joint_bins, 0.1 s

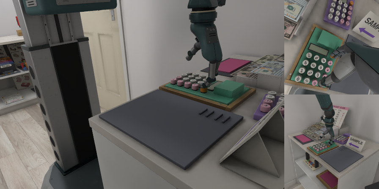R joints -14 57 90 32 32, 549 149 854, -56 19 -80, 76 -25 -59, 83, tips 15 -3 124, 21 95 126, 4 96 126. Torso joints 731. Camera 880 -347 1041, -70 59 -40, 67 74 -7

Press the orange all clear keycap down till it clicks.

128 128 128 128 128 228 128 128 128 128 128 128 128 128 128 128
